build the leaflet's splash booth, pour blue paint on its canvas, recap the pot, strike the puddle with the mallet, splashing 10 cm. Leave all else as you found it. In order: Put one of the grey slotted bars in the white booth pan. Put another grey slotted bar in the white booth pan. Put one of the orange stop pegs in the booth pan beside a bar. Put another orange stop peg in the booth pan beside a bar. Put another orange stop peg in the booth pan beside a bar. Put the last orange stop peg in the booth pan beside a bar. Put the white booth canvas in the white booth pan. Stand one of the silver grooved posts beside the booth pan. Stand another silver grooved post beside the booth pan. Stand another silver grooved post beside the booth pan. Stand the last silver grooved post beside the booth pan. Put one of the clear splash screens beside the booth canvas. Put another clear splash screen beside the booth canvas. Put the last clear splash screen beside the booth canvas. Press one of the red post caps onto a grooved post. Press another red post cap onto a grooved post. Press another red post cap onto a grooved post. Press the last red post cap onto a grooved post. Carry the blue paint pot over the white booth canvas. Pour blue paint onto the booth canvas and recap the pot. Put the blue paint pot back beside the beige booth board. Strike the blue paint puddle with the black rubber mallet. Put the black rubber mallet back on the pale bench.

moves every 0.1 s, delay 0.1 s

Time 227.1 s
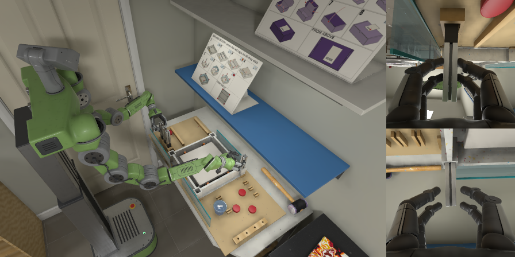C544 R564766455575550544449500586037t518474646i518527646m482527646r482473647e442739408 L443777533543550425587500550020t518518646i518481646m482482646r482518646e372735517

hold
L498485499
L499472499
L500466501501497500500
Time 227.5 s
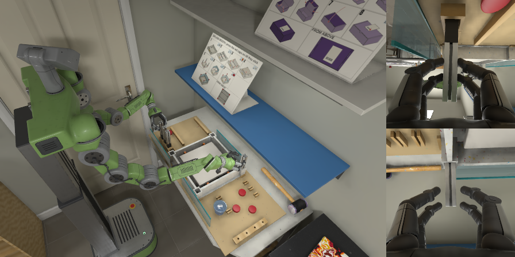C544 R564766455575550544449500586037t518474646i518527646m482527646r482473647e442739408 L443773533543550425587500550020t518518646i518482646m482482646r482518646e372735517

L503467503502491500500
L513470512506482499500
L524474521508475499500
L533478525508471500500
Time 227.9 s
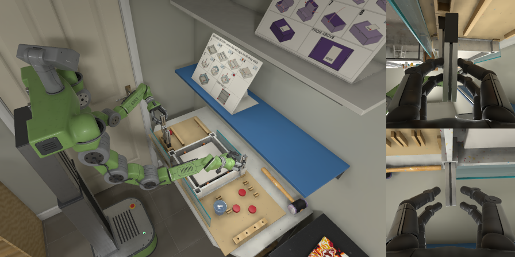C544 R564766455575550544449500586037t518474646i518527646m482527646r482473647e442739408 L447760538556555438576496565020t518518646i518482646m482482646r482518646e369734513

L539480524507469500500
L544480517505468499500
L547482508502468498500
L550486499499470496500
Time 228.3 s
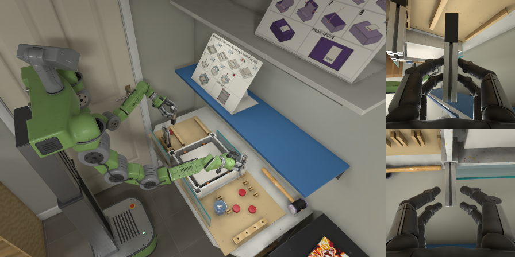C544 R564766455575550544449500586037t518474646i518527646m482527646r482473647e442739408 L465752547576559473541490591020t518518646i518482646m482482646r482518646e370737509

L551490493497472495500
L552494489496474495500
L552499487496476496500
L552504484496478496500
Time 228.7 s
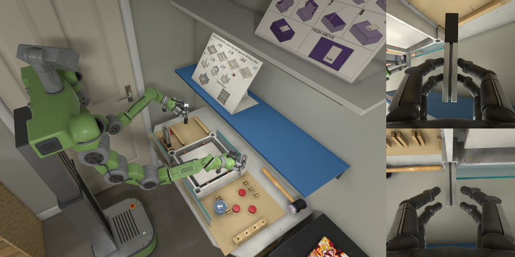C544 R564766455575550544449500586037t518474646i518527646m482527646r482473647e442739408 L488748545584554501502494600020t518518646i518482646m482482646r482518646e374738502

L551506481497480496500
L550508478498480497500
L549509476499480497500
L549509474499481498500
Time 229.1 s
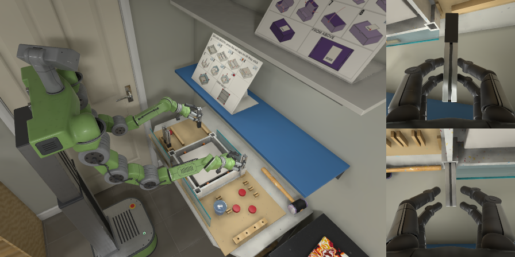C544 R564766455575550544449500586037t518474646i518527646m482527646r482473647e442739408 L510751539582551524473499596020t518518646i518482646m482482646r482518646e385736498

L546510474500482499500
L537510479500486499500
R498499500 L525510484500490499500
L512506492
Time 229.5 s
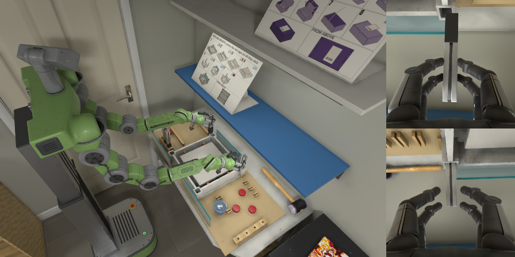C544 R564766455575550544449499586037t518474646i518527646m482527646r482473647e442739408 L528756530576550542451500587020t518518646i518482646m482482646r482518646e402729492

hold
L498499499500500500500
hold
hold
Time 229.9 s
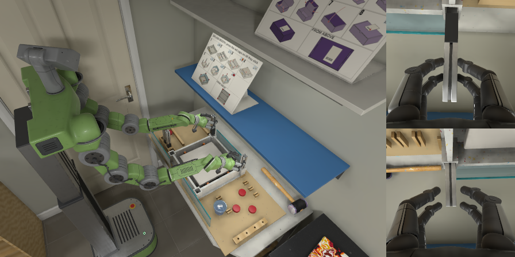C544 R563766455575550544449500586037t518474646i518527646m482527646r482473647e441739408 L530757528575550544449500586020t518518646i518482646m482482646r482518646e406727490

L499500500
hold
L498500501
hold
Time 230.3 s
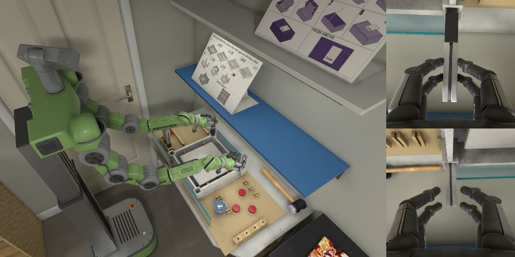C544 R564766455575550544449499586037t518474646i518527646m482527646r482473647e442739408 L530757528575550544449500586020t518518646i518482646m482482646r482518646e406726490

L497499501
hold
hold
hold
L500503501
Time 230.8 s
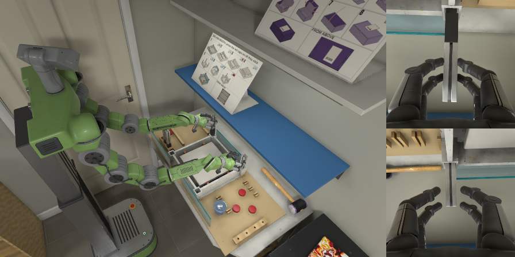C544 R564766455575550544449500586037t518474646i518527646m482527646r482473647e441739408 L530757529575550544449500586020t518518646i518482646m482482646r482518646e406727490

L501507501500501500500
L500509501
L498507501
L498504500
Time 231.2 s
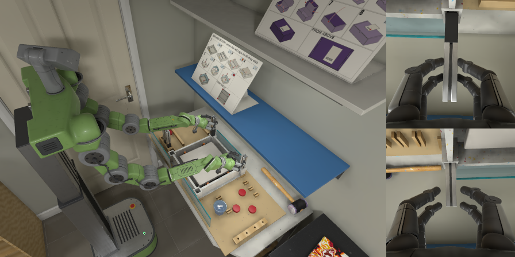C544 R564766455575550544449499586037t518474646i518527646m482527646r482473647e441739408 L531760529575550544450500586020t518518646i518482646m482482646r482518646e407727491

L498500500
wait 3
Lm500525489r500475489
hold
L498498501
hold
L498498500
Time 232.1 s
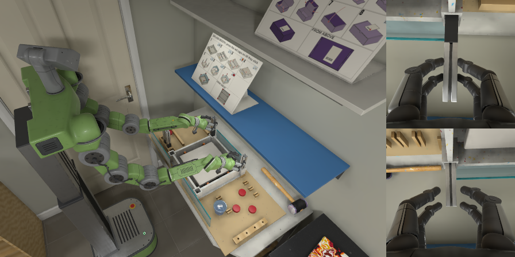C544 R564766455575550544449499586037t518474646i518527646m482527646r482473647e441739408 L530761529575550543450500586020t518518646i518482646m482482646r482518646e406727491

hold
hold
L498507500
L498516500
L498521501
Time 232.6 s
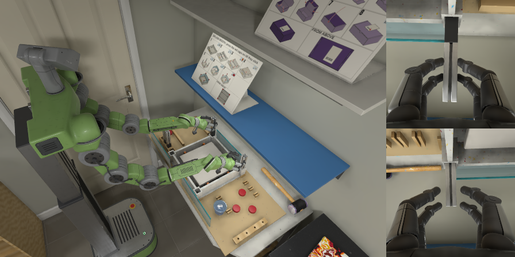C544 R564766455575550544449500586037t518474646i518527646m482527646r482473647e441739408 L530764529575550543450500586020t518518646i518482646m482482646r482518646e407727491

L498522500
L498519500499500500500
L498514500
L498509501
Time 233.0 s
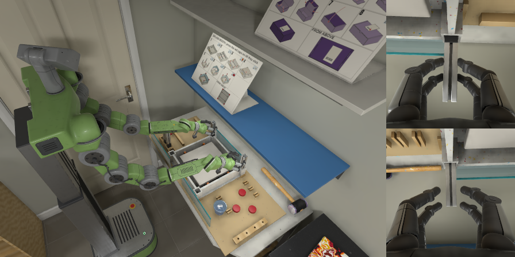C544 R564766455575550544449499586037t518474646i518527646m482527646r482473647e441739408 L531772529575550543450501586020t518518646i518482646m482482646r482518646e407728491

L497507500
L497504500
hold
L498500500
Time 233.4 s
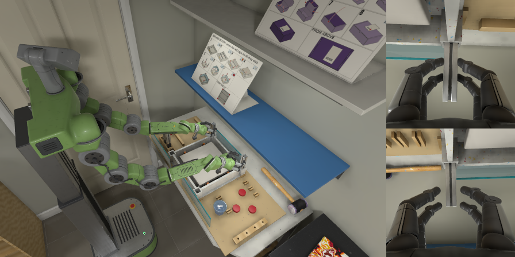C544 R564766455575550544449499586037t518474646i518527646m482527646r482473647e441739408 L530775529575550543450501586020t518518646i518482646m482482646r482518646e408728491

hold
Lt500486494i500519492m500519493r500481493
Lt500495498i500507498m500507498r500493498
Lt500501500i500499500m500499500r500501500
Lt500501500i500499500m500499500r500501500
Lt500502500i500498500m500499500r500502500
Lt500502500i500498500m500498500r500502500
Lt500506500i500495500m500495500r500506500
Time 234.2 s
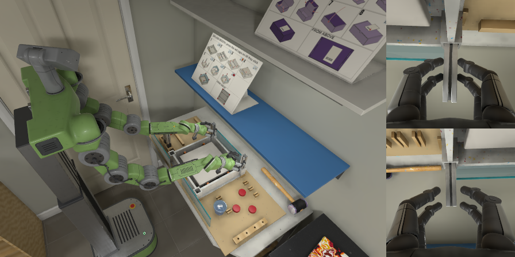C544 R564766455575550544449499586037t518474646i518527646m482527646r482473647e441739408 L530776529575550543450501586025t518520646i518479646m482479647r482520646e408728491

Lt500506500i500495500m500494500
Lr500505500
hold
R499498498 L497497500i500499500
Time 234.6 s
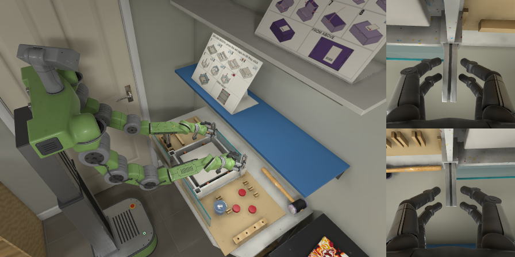C544 R564766455575550544449499586037t518474646i518527646m482527646r482473647e441739408 L530776529575550543450501586036t518526646i518474646m482474647r482526646e408728491

R498495487 L491490496
R497492474 L483481491500501500500t500501500i500498500m500499500r500501500
R495488460 L475474488500503500500
R495486451499501500500 L470469487500506501500r500501500
